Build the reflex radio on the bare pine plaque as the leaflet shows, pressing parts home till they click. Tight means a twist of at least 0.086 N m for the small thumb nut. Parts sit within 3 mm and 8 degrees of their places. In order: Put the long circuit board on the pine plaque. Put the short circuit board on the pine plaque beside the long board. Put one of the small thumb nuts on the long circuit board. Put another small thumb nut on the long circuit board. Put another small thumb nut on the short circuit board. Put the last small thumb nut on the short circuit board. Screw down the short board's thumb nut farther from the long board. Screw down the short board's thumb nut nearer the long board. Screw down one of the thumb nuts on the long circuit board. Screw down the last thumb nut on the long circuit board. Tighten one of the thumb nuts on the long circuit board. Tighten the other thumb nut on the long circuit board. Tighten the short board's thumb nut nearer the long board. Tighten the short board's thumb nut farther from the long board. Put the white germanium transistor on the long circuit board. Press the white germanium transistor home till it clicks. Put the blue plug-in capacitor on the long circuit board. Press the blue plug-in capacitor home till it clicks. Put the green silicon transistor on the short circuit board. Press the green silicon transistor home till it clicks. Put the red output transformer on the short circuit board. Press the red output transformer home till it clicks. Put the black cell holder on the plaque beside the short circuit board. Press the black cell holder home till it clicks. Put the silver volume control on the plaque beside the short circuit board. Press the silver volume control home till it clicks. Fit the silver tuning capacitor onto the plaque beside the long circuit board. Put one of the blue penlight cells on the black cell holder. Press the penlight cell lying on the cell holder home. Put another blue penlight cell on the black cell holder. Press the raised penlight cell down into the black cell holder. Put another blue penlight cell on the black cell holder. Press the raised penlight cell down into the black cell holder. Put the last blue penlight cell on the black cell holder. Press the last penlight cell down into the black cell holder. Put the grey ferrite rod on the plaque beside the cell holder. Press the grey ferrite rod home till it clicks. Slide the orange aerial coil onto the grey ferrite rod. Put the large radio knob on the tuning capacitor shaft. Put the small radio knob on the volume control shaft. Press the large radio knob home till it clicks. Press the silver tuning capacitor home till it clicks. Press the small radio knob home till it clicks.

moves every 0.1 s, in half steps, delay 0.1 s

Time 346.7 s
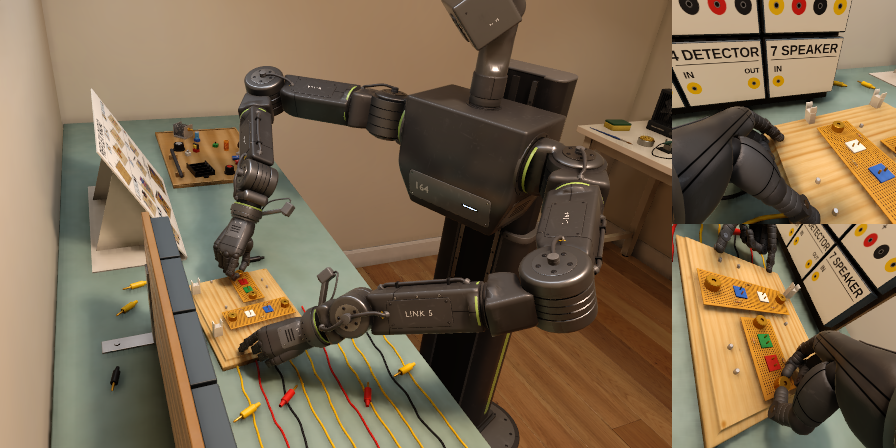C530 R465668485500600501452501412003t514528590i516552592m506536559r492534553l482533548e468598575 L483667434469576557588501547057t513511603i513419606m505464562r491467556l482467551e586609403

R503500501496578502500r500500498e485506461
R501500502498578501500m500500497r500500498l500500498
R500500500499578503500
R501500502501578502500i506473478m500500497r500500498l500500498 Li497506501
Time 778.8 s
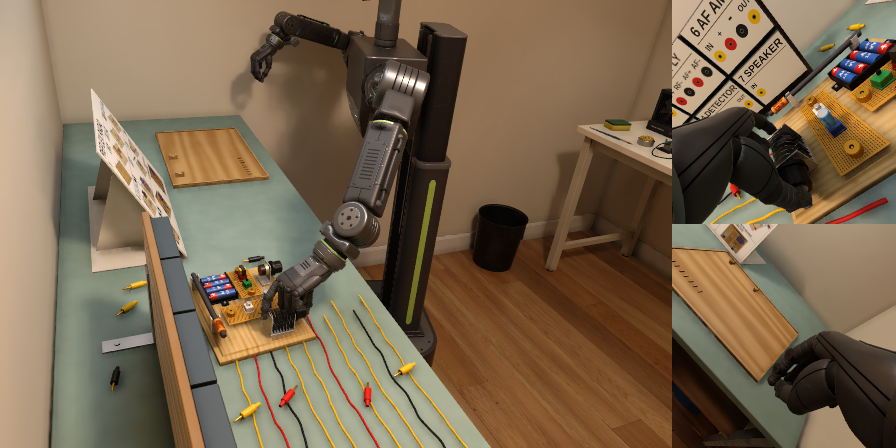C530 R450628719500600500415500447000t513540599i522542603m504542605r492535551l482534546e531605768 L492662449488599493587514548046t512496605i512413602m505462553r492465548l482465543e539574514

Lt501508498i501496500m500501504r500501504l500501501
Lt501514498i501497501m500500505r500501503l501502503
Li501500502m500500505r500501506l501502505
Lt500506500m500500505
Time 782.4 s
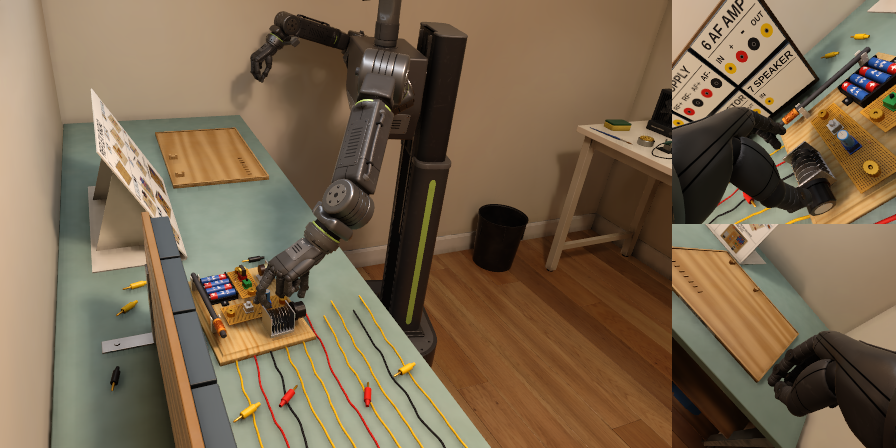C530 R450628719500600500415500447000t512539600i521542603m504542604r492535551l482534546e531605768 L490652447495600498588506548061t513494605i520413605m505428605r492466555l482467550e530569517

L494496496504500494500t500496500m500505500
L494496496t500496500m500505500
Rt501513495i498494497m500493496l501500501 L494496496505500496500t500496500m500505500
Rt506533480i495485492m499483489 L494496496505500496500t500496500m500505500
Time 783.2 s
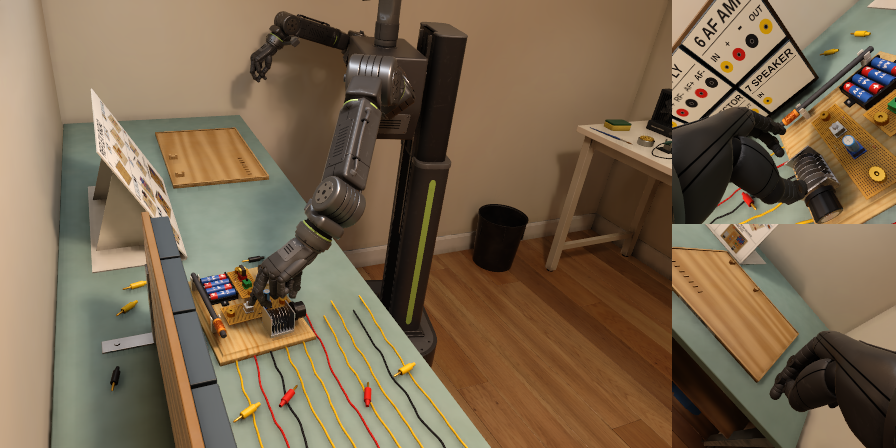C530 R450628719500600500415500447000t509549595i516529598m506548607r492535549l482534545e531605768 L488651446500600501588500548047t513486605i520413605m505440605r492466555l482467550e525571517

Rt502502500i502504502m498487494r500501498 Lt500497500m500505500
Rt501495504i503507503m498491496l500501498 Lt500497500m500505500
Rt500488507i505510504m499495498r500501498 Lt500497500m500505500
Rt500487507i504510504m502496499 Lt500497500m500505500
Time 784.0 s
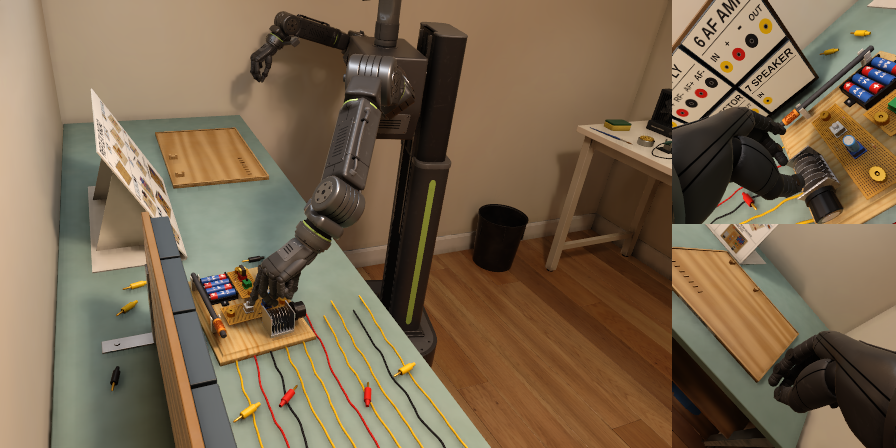C530 R450628719500600500415500447000t509535603i521542603m505545606r492536548l482535544e531605768 L488651446500600501588500548035t513480605i520413605m505451606r492466555l482467550e525571517

Rt507539468i494480489m498478484r499500501l500500501 Lt500496500
Rt507536469i496481488r499500498l500500498 Lt500496500
Rt506526480i499488492m497481487 Lt500496500
Rt505516489i501500500m497483490r500501498 Lt500497500
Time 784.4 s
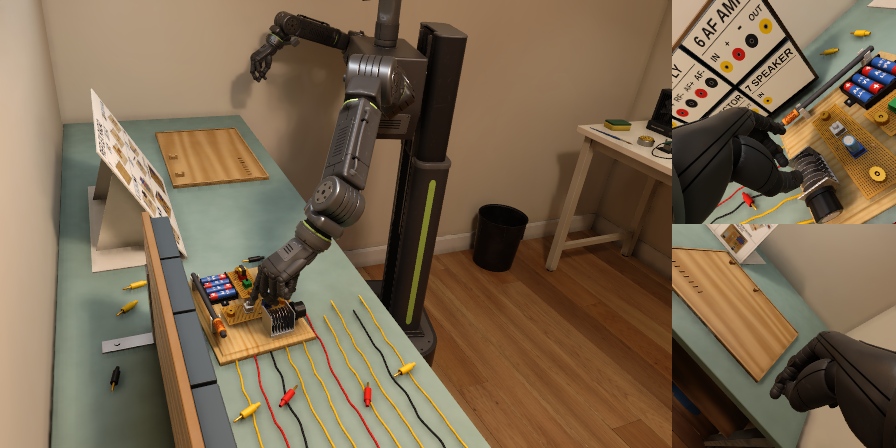C530 R450628719500600500415500447000t508550595i516527595m506548607r491535548l482534544e531605768 L488651446500600501588500548030t513475605i520413605m505453606r492466555l482467550e525571517

Rt502503499i502506505m498486493r500501498l500501498 Lt500496500
Rt501495504i503509506m498490496r500501498 Lt499496500
Rt500488507i504511505m498494498 Lt499496500
Rt500485508i504510504m501496499r500501499l500501499 Lt500496500
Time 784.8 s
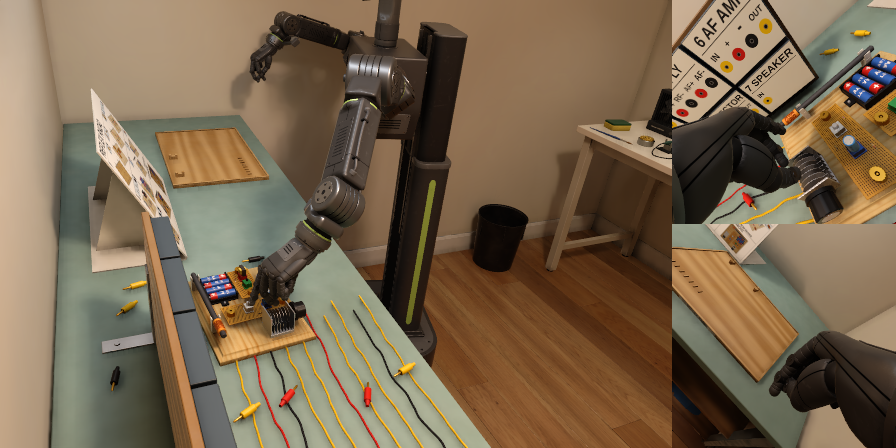C530 R450628719500600500415500447000t507547596i518534600m504548607r491536546l482535542e531605768 L488651446500600501588500548026t513471605i520413605m505453606r492466555l482467550e525571517

Rr500500501l500500501 Lt501490496i500506501m500506497
Ri500503502r500499503l501499503 Lt500499500i500501500m500501500
Rt500502499i499499500m500496498 Li500504500
Rt504526485i496488495m499486491r500499503l501499503 Li500503499
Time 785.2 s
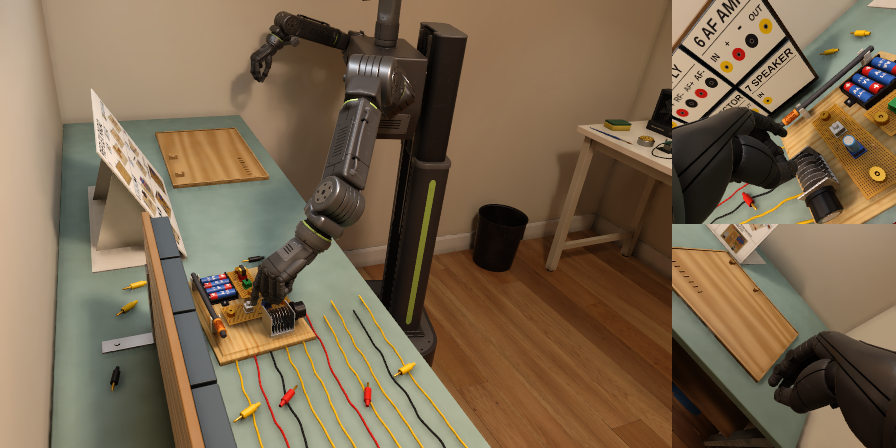C530 R450628719500600500415500447000t507534603i520542604m505545607r491536548l482535543e531605768 L488651446500600501588500548017t513466603i520416606m505455604r492466555l482467550e525571517

Rt509540467i494479487m498478483r500500501l500500501 Lt500501501
Rt508536469r500501498l500501498 Li500504500
Rt506525480i499490493m497481487l500500498 Li500505500
Rt505514491i501502502m497482490l500501498 Li500506500
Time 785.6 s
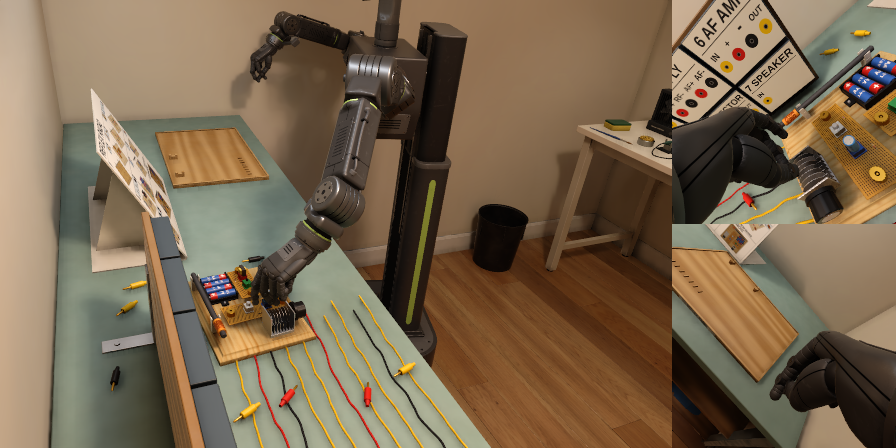C530 R450628719500600500415500447000t507550595i516526595m506548607r492536549l482535544e531605768 L488651446500600501588500548018t512468605i520421605m505454605r492466555l482467550e525571517

Rt503502501i502507505m498486493r500501498l500501498 Li500505500
Rt501494505i503509505m498490496 Li500505500
Rt500488508i503510505m499494498r500501498 Li500506500
Rt501484508i504510505m502496499
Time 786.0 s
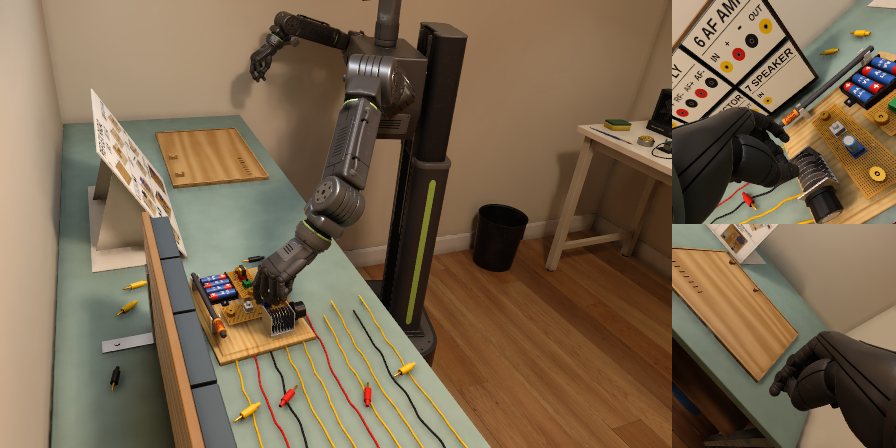C530 R450628719500600500415500447000t507548596i518534600m503549608r492537546l482536542e531605768 L488651446500600501588500548015t513468605i520428605m505454605r492466555l482467550e525571517

Rr500499501l500499502 Li500505500
Rt500491503i501503501r500498503l501499503 Li500505500
Rt500501500i499499500m500496498r500498504l501499503 Li500505500
Rt504525486i496488494m499486491r500499503l501499503 Li500505500
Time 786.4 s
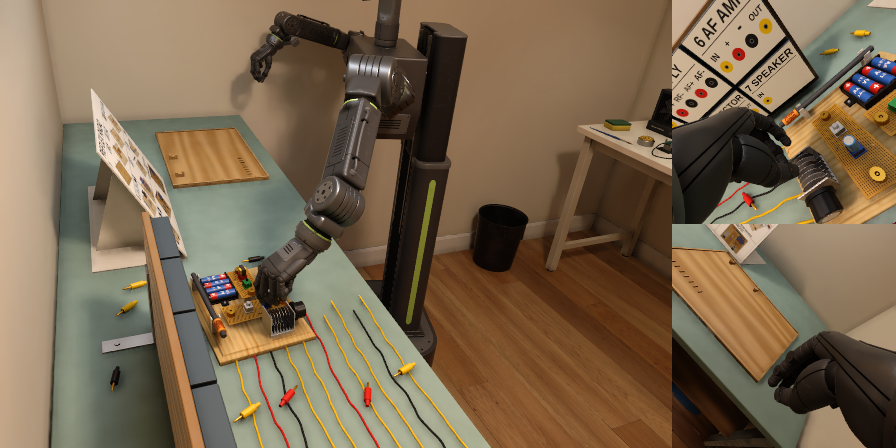C530 R450628719500600500415500447000t508535603i520541604m505545607r492535548l482535544e531605768 L488651446500600501588500548011t513468605i520435605m505454605r492466555l482467550e525571517

Rt509540468i494480487m498478483r500500501l500499501 Li500505500
Ri495481488r500501498l500500498 Li500505500
Rt506526480i498490494m496481487l500500498 Li500505500
Rt505515490i501501501m497483490 Li500505500
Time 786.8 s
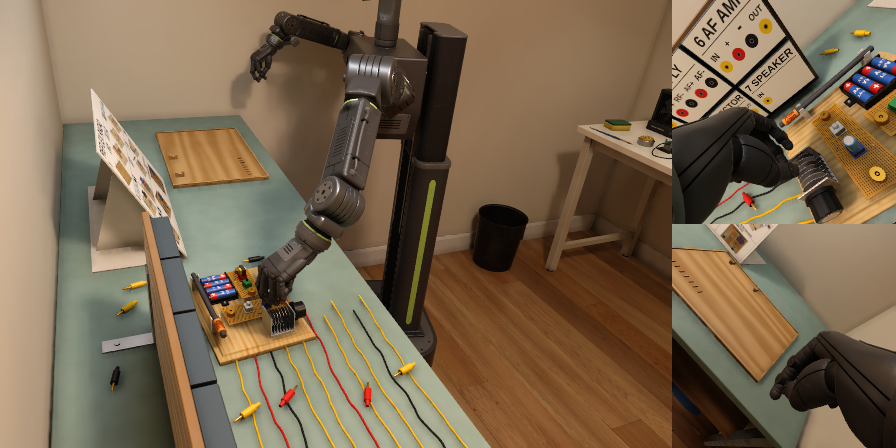C530 R450628719500600500415500447000t508550595i516527597m506549607r492536548l482534543e531605768 L488651446500600501588500548008t513468605i520441605m505454605r492466555l482467550e525571517

Rt503503499i502506504m498485493r500501498l500501498 Li500505500
Rt501496504i503508504m497489496 Li500505500
Rt500489507i504510505m498494499r499501498 Li500505500
Rt500486507i504511504m500496499l500501499 L501502502i500505500
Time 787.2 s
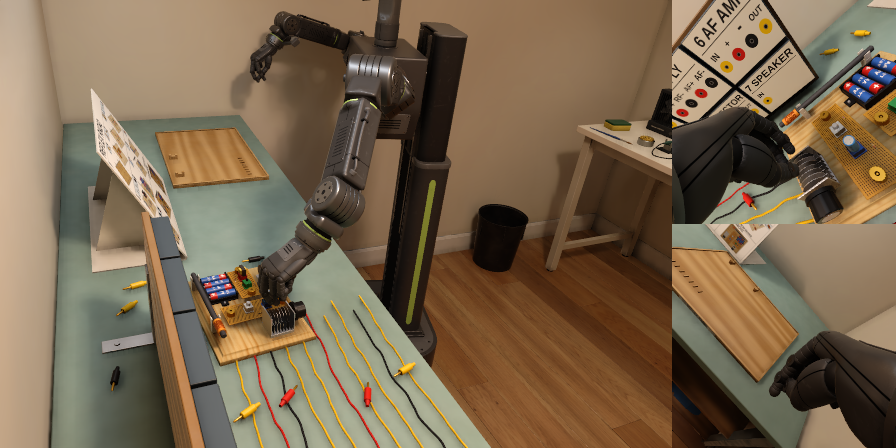C530 R450628719500600500415500447000t507546598i518535601m504548608r492537546l482535542e531605768 L488651446500600501588500548005t513468605i520447605m505454605r492466555l482467550e525571517

Ri502507503r500500501l500500501 L503510501499502498500i500505500
Rr500499503l501499503 L504518503t500498499i500504500
Rt500501500i499499500m500496498r500498504l501499504 L504524503t500500499i500503500
Rt503524486i496488494m499486491l501499503 L504526503t500501500
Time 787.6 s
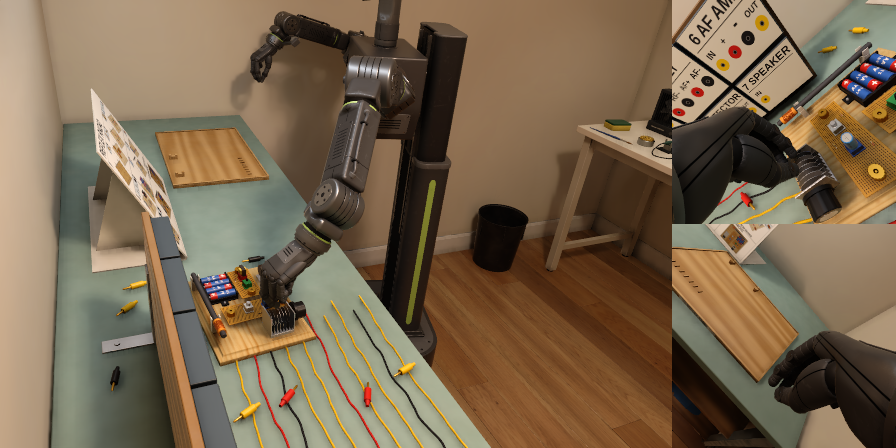C530 R450628719500600500415500447000t508535603i520542604m504546607r492536548l482535543e531605768 L488653446500600500588500547002t513467605i520452605m505454605r492466555l482467550e525572517

Rt508539468i494479487m498478483l500500501 L504526503
Rt507536469i495481488m497479484r500501498l500500498 L504526503
Rt505524481i498491495m495482488r500501498 L503526501
Rt505513491i501502502m496483491 L502532499
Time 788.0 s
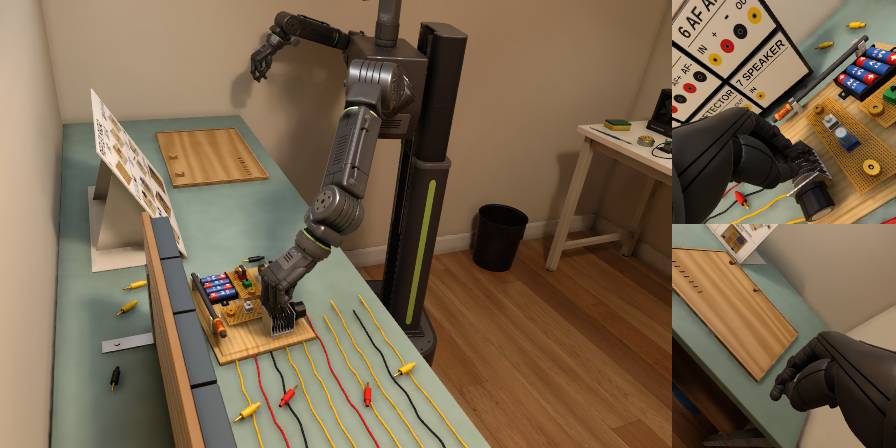C530 R450628719500600500415500447000t507551594i515526596m506549607r491536548l482534544e531605768 L488656447500600500588500547001t511467604i520453605m505454605r492466555l482467550e525575516

Rt503501500i502507504m497486493r500501498l500501498 L501534497
Rt501494505i502509505m497490496 L500528496
Rt500487508i503511506m497494499r500501498 L503514496t503502501m501499500
Rt501484508i503511505m502497500l500501499 L503500496t503503501
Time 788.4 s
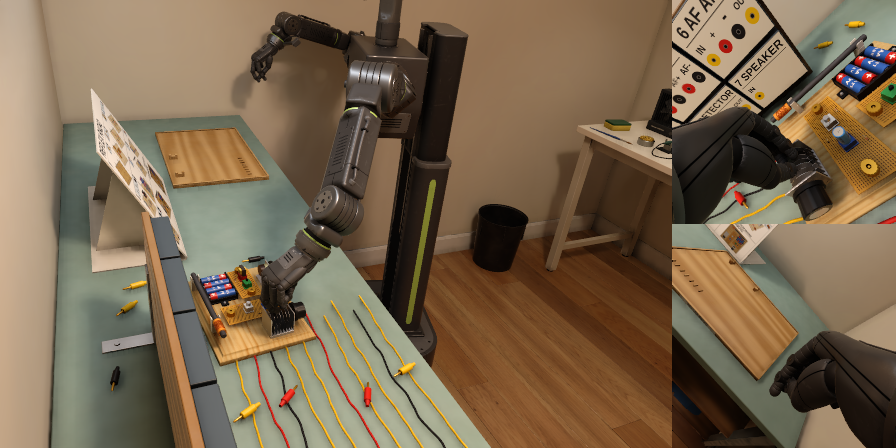C530 R450629720500600499415499447000t506547597i518536602m503548608r492537546l481535542e530605768 L488656447501600500588500547001t511466604i520453605m505453605r492466555l482467550e525575516

Ri502506503r500500501l501500501 L501484497
Rt500492503r500499503l501499503 L501476497t503504501
Rt501502500i500498500m500497498r500498504l501498504 L502474499
Rt505525486i497487494m499486491 Lt500501500
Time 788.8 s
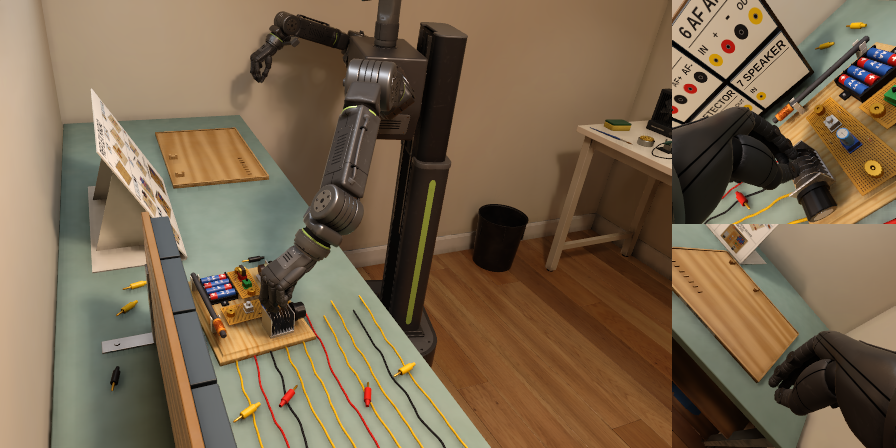C530 R450628718500600500415500447000t507534603i520541605m505545607r492536549l482534544e531605768 L488654446501600500588499547004t514470605i520453605m506453605r492466555l482467550e525573517

Rt510540468i494479487m498478483l500500501 L504490503t499499500
Rt510539463i494479485m497477481r500501498l500501499
Rt508530475i498487491m495480485r500501498l500501498
Rt506519486i500499499m496480487 Lt499499500
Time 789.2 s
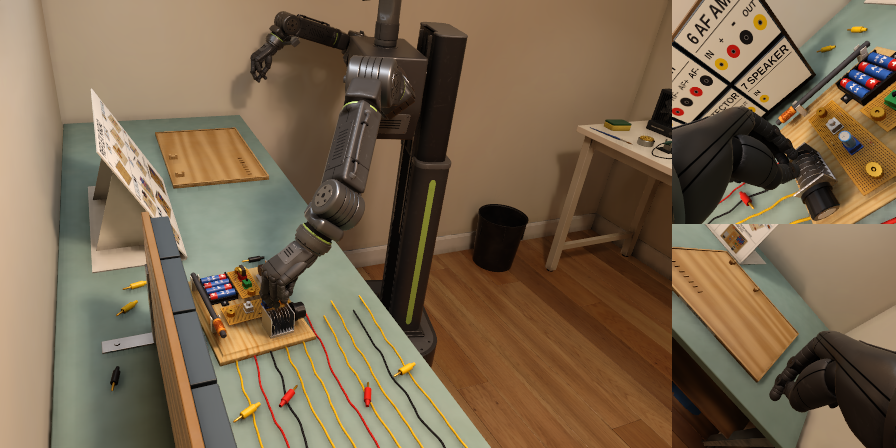C530 R450628719500600500415500447000t507550594i515526596m506548607r492535549l482534544e531605768 L488653446501600500588499547004t513469605i520453605m506453605r492466555l482467550e525572517

Rt504505498i502505504m498483491r500501498l500501498 L501496502
Rt503498503i502508505m498487494 L501488502
Rt501491506i503509505m498491496r500501498l500501498 L503482501
Rt501485508i503511505m500495498r500501498
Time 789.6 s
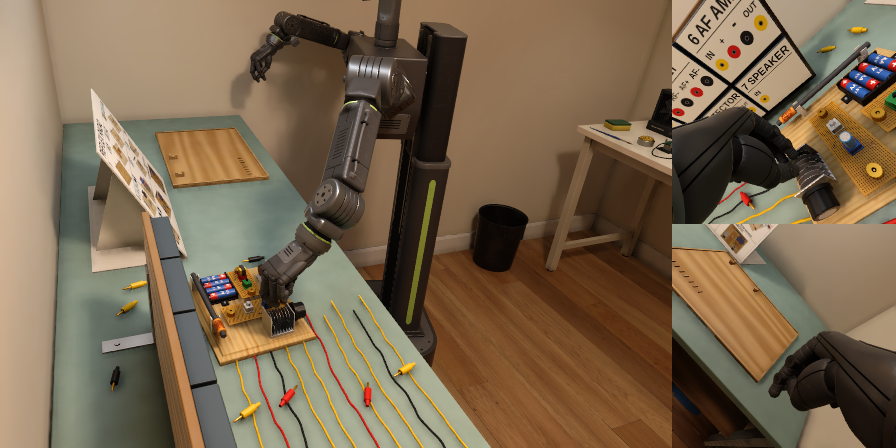C530 R450628719500600500415500447000t508550594i517532600m504549607r492536547l481536542e531605768 L488652446500600500588499547003t513468605i520453605m506453605r492466555l482467550e525572517

Rt501484508i502509504m501497499r500500499
Rr500499502l501499502
Rm500498499r500498503l501498503
Rt501502499i500498499m500496498r500499504l501498504 L501498502
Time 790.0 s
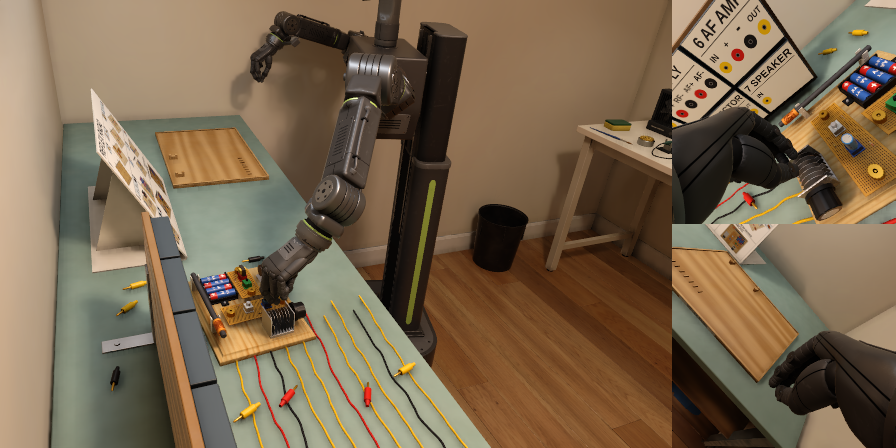C530 R450628719500600500415500447000t509536602i520542604m505546607r492536547l482535542e531605768 L488651446500600500588499547003t513468605i520453605m506453605r492466555l482467550e525571517

Rt504525486i497488494m499486492r500499503
Rt509540468i494479487m498478484r500500501l500500501 Lt500501500i500499500m499501500
Rt510540463i494478485m497476481r500500499l500501499 Lt500508501i501491502m499505496
Rt510535466i496482487m496476481r500501498 Lt500522502i499476503m499512482
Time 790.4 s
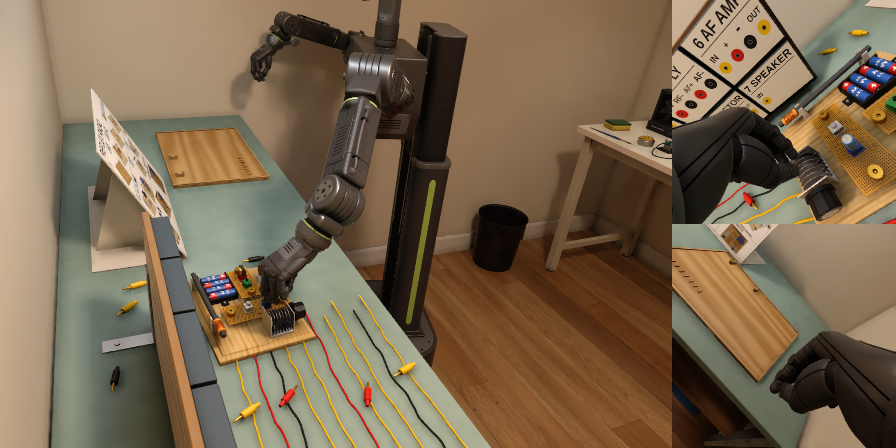C530 R450628719500600500415500447000t508545598i516529598m506547606r492535550l482534545e531605768 L488651447500600500588499547005t512470605i520451606m505454605r492466555l482467550e525571517

Rt510531469i498491493l500501498 Lt500534500i495465500m500513467
Rt508523478i499494496r499501498 Lt500535498i495468497m501505464
Rt507518482i499495496 Li494480495m501500476
Rm497475482 Lm500498490
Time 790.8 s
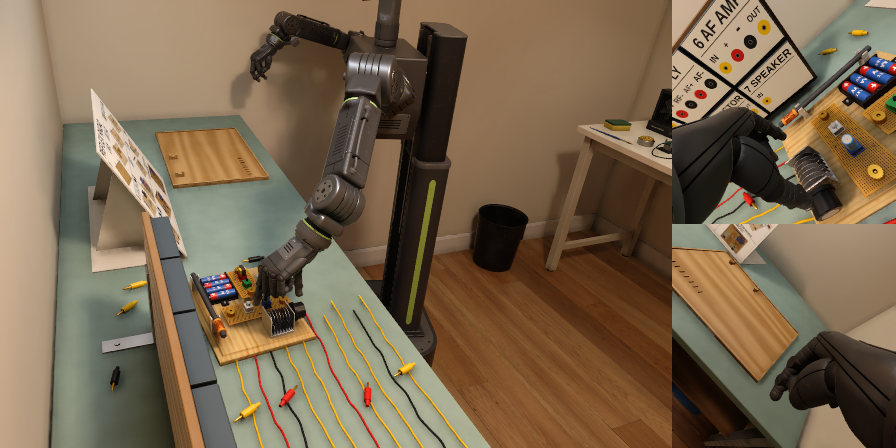C530 R450628719500600500415500447000t509554591i516527597m506547605r491536547l482535543e531605768 L488651447500600500588499547054t512506604i515415605m505465566r492466555l482467550e525571517

Rt507517483 Lm500499497
Ri499495496 Lm500499498
Rt506515485i500497497m497477483r500500499l500500499
Rt504510491i501500500m497481487r500501498
Rt503504496i501503503m497484491l500501498 L501494506t500492501i499503500
Rt502498501i502506505m497488494r500501498 L495476527t500487501i499509500
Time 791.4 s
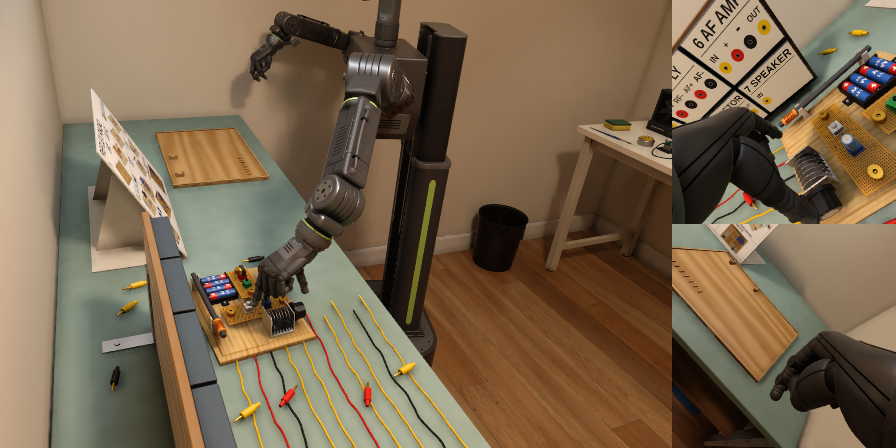C530 R450628719500600500415500447000t509555589i516527596m506547604r491536546l481535542e531605768 L488651447500600500588499547059t512510603i513414605m505464562r492466555l482467550e525571517

Rt500492506i503508506m496492497r500501498 L490462556499500503500t500485501i500511500
Rt500487509i504511506m498496499l500501499 L481470603498500505500t500494500
Rt499481511i505512506m503503503 L478488640498500505500t500495500i500501499
Rt498481509i504510504m502505503r500500501l500499501 L475508662498500505500t500496500i500501500
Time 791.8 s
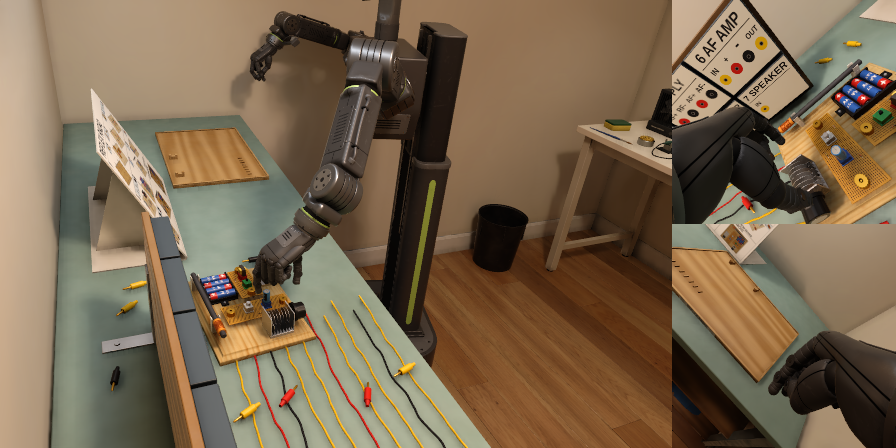C530 R450628719500600500415500447000t510550593i518535602m502543603r491537545l481536541e531605768 L486647453499600500588501547039t513496604i513426605m505464562r492466555l482467550e526562521

Rr500499503l501498503 L477520661498500505500t500489500i500508500m500500499r500500499l500500499
Rt496486506m501503501r500499504l501498504 L480532637t500499500i500502500m500499500r500500501l500501500
Rt499495503i500501500m501500500r500499504l501499504 L484538604t500502500m500500501l500500501
Rt503522490i496489494m500488492r500499503l501499503 L488530566m500500501r500500501l500500501
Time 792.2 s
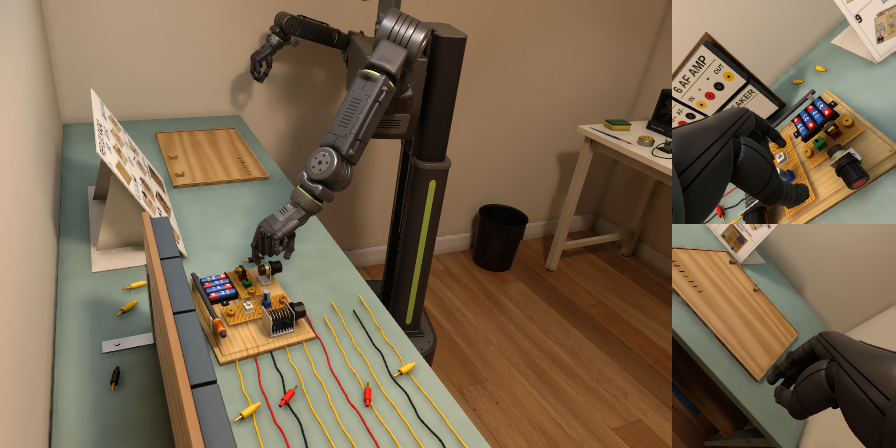C530 R450628719500600500415500447000t509533601i522544606m504547606r492536547l481535543e531605768 L482650477496600498588505548030t513489605i513431605m505463562r492466555l482467549e541553524

Rt508539472i493479487m498478484l501500501
Rt510542462i492477484m498477481r500500499l500500499
Rt507531474i497489493m499480486
Rt506525481i500494497m498483490r500501498l500500498
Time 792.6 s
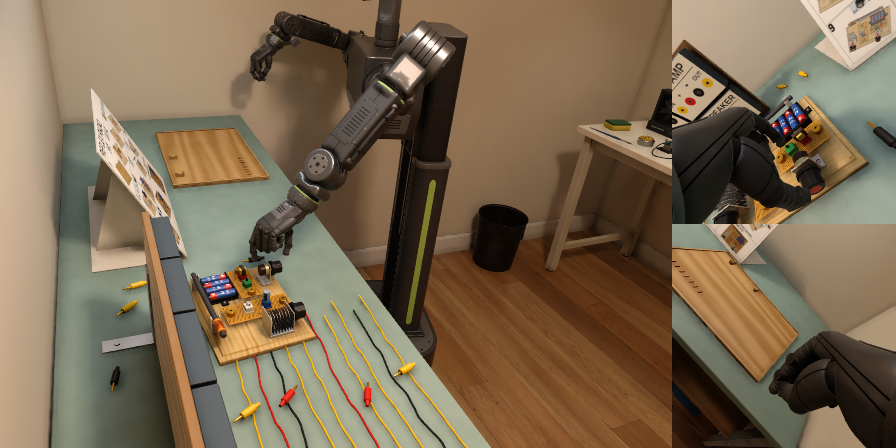C530 R450628719500600500415500447000t510542599i517532599m505545604r492535550l482534545e531605768 L481654485496600498588504548036t513494605i513428605m505463563r492466556l482467550e549558521

Rt505518487i501498500m498486493r500501498l500501498
Rt503511493i503501502m498490496 L502502499
Rt502504497i505503503m497494498r500501498l500501498 L504516500499500503500
Rt501496501i506507504m497499500r500501498 L503530501
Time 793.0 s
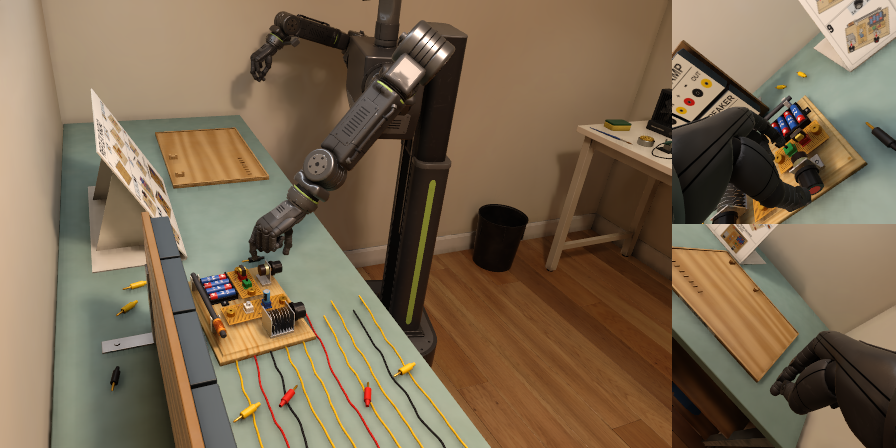C530 R450628719500600500415500447000t509543598i517534601m505547605r492536547l482535543e531605768 L480654485496600498588504547036t513494605i513428605m505463563r492466556l482467550e549559521

Rt501491503i504508504m501500501l500501499 L504540503
Rr500499501l501500501 L503542501
Rt500495502i500503501r500499503l501499503 L501530502
Rt503519491i496490495m500488493r500498504l501498504
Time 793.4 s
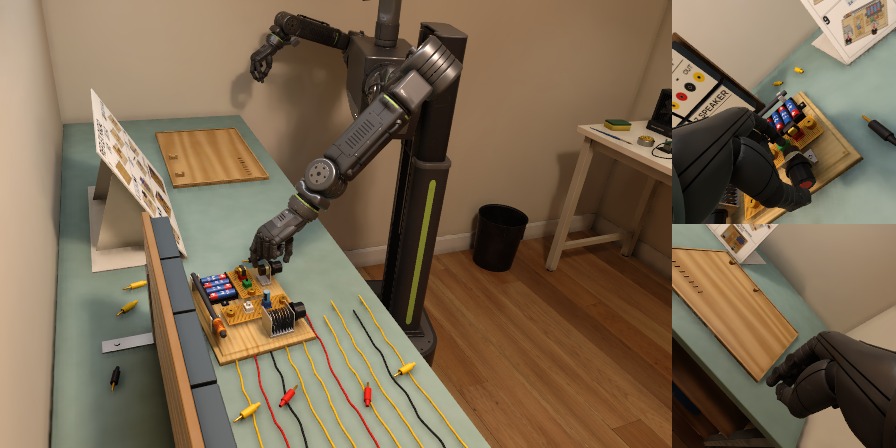C530 R450628719500600500415500447000t510536600i522542606m504547606r492537546l481536542e531605768 L481659485495600498588506547036t513494605i513428605m505463563r492466556l482467550e553565518

Rt507537474i493480488m499479485l500499502
Rt509540465i492479485m498476481r499500500
Rt506531474i496488492m499479485r500501498l500501498
Rt502519486i499492494m499486491
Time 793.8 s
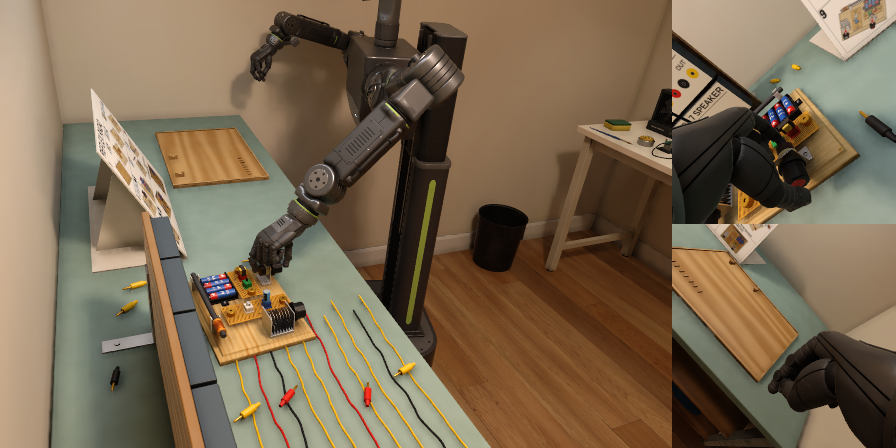C530 R450628719500600500415500447000t513548596i518534601m504543603r492535549l482534545e531605768 L481661485495600498588505547036t513494605i513428605m505463563r492466556l482467550e554568517

Rt501511493i500496497m499489495r500501498 Lt500496500i500504500
Rt499504498i502498498m499493497r500501498l500501498 L503500501t500495500i500505500
Rt498498503i504502500m499496499 L503502501t500495500i500505500
Rt497491505i505508502m500501501r500501498 Lt500496500i500505500
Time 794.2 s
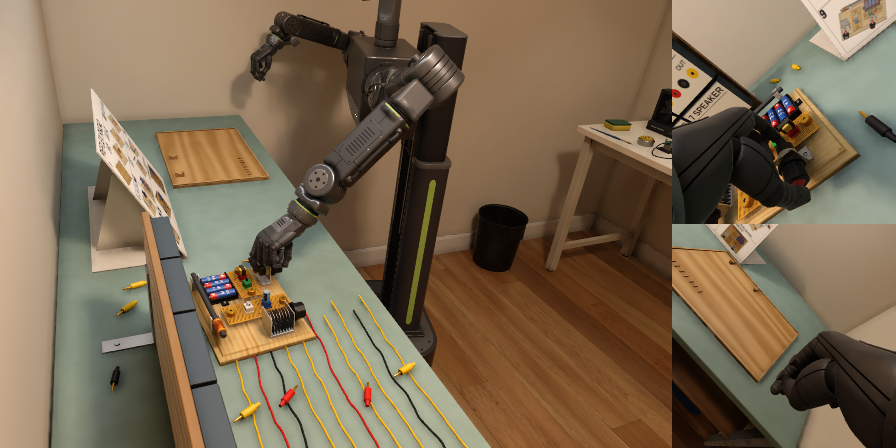C530 R450628719500600500415500447000t512548597i518535600m503542604r492536547l482535542e531605768 L481661485495600498588506547031t513491605i513431605m505463563r492466556l482467550e554568517

Rt497486507i504509502m501503502 L504502500t500496500i500501500
Ri503508502r500499501l500499502 L505502502t500496500i500499500
Ri502505502m501502501r500499503l501499503 L505502502t500496500i500499500
Rr500498504l501499503 L505504502t500495499i501508499m500500499r500500499l500500499
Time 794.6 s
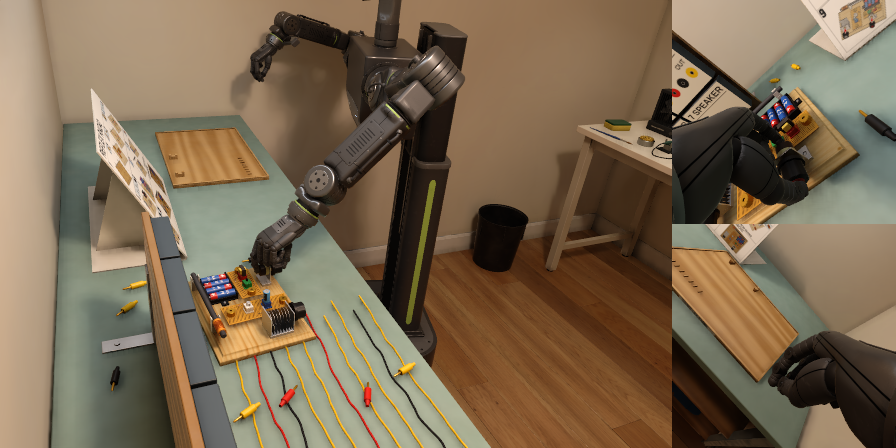C530 R450628719500600500415500447000t513545600i522542602m504543605r492537546l481536542e531605768 L481662485495600498588506547028t513487605i512431605m505463563r492466556l482467550e555568517

Rl501499503 L505504502t502477494i503529493m500500497r500500498l500500498
Rr500499502 Lt504459482i506546480r500500497l501500498
Rt495490504 L505502502t507450471i509554468m500500497l501500498
Lm500500497r500500498l501499498
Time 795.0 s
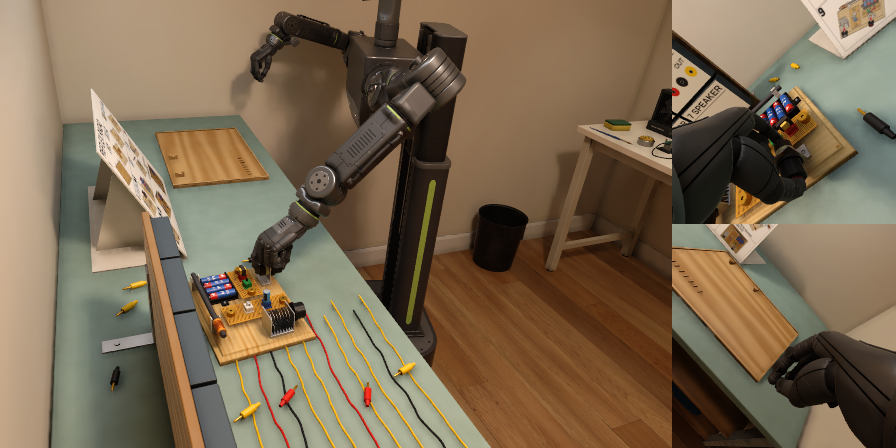C530 R450628719500600500415500447000t513544600i522543603m504543605r492535550l482534545e531605768 L481662485495600498588506547023t513483604i513432605m505463561r492466554l482467549e555569516

Lt507451470i510555466r500500498
Rt495490503 Lt506455472i510557466m500500497r500500498l500500498
L500500500t506457473i510559466r500500498l500500498
Lt506459474i511561466m500500497r500500498
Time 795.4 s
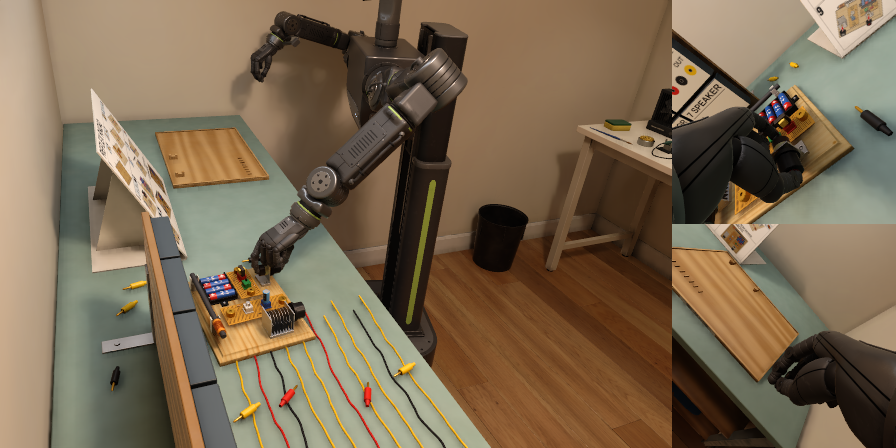C530 R450628719500600500415500447000t513544601i522543603m504544606r492535550l482534546e531605768 L482663486495600498588505547018t513475602i512426603m505463557r492466551l483467546e555569516

Lt506460475r500500498l500500498
Lm500500498r500500498
Lm500499498r500499498l500499498
Li511562467
hold
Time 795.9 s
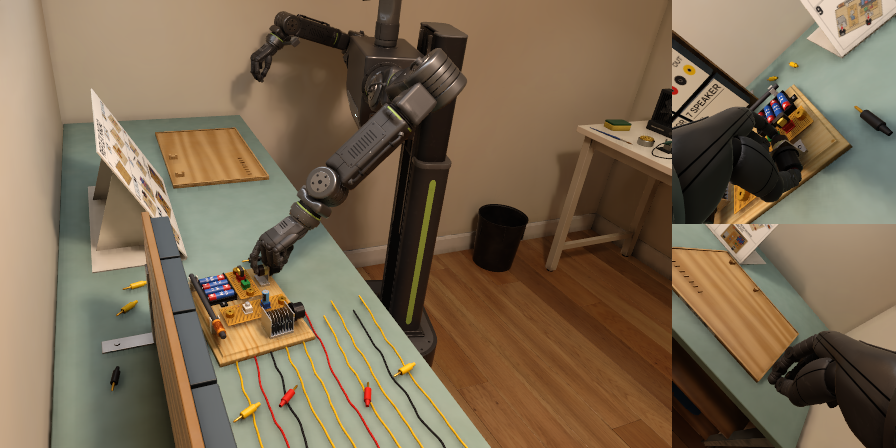C530 R450628719500600500415500447000t513544601i522543603m504544606r492535550l482534546e531605768 L482663486495600498588505547018t513475602i512425602m505463554r492466548l482466544e555569516

Lr499499499l500499499
Lt502477491i505542490
Lt500501500i501511500r500501500l500501500
Rm500502501 Li499499500r501501501l500501501
Lt500499499i498496499
Lt500499499i499496499
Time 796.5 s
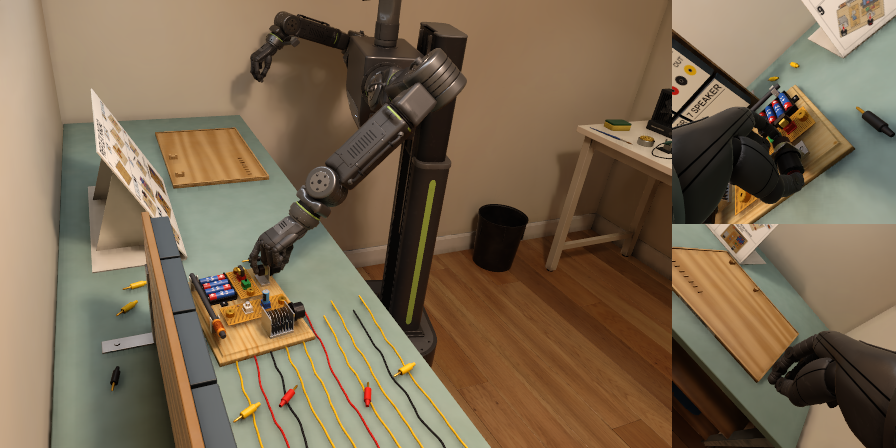C530 R450628719500600500415500447000t513544601i522543603m504544606r492535550l482534546e531605768 L482662486495600498588505547023t513479603i512424603m505462553r492466548l482466543e556569516

Lt500500499i500496500
Lt500512501i500494501m500501504r500500502l500500501
Rt495490503 Lt499518501i500498502m500500505l500500503
Ri501502501 Lt499516502i500502502m500500505r499500504l500501502
